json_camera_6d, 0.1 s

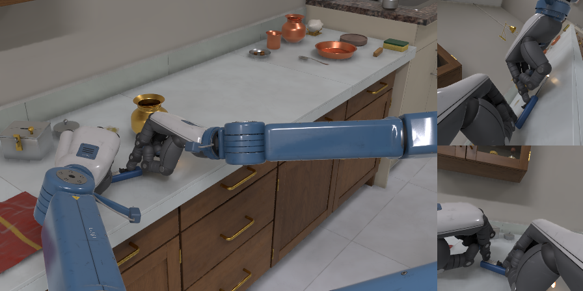R -184 42 1098, -69 60 41, -44 -79 43, 0, tips 30 63 114, 25 68 177, 8 62 105, -14 57 94, -31 55 85. L -247 56 1069, -18 33 93, -17 92 -36, 0, tips 30 -63 114, 24 -68 177, 8 -62 106, -14 -57 94, -32 -55 85. Camera 594, 1 -88 -48
{"right": {"position": [-0.184, 0.042, 1.098], "rotation": [-0.580, -0.117, -0.806, -0.438, -0.790, 0.429], "gripper": 0.000, "thumb": [0.030, 0.063, 0.114], "index": [0.025, 0.068, 0.177], "middle": [0.008, 0.062, 0.105], "ring": [-0.014, 0.057, 0.094], "little": [-0.031, 0.055, 0.085]}, "left": {"position": [-0.247, 0.056, 1.069], "rotation": [0.969, 0.220, 0.113, -0.166, 0.918, -0.361], "gripper": 0.000, "thumb": [0.030, -0.063, 0.114], "index": [0.024, -0.068, 0.177], "middle": [0.008, -0.062, 0.106], "ring": [-0.014, -0.057, 0.094], "little": [-0.032, -0.055, 0.085]}}

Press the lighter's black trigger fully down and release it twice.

{"right": {"position": [-0.185, 0.048, 1.103], "rotation": [-0.590, -0.112, -0.799, -0.442, -0.784, 0.436], "gripper": 0.000, "thumb": [0.030, 0.063, 0.115], "index": [0.024, 0.070, 0.178], "middle": [0.008, 0.062, 0.105], "ring": [-0.014, 0.057, 0.094], "little": [-0.031, 0.055, 0.085]}, "left": {"position": [-0.247, 0.061, 1.072], "rotation": [0.969, 0.219, 0.110, -0.166, 0.916, -0.365], "gripper": 0.000, "thumb": [0.030, -0.063, 0.114], "index": [0.025, -0.066, 0.177], "middle": [0.008, -0.062, 0.106], "ring": [-0.014, -0.057, 0.094], "little": [-0.031, -0.054, 0.085]}}
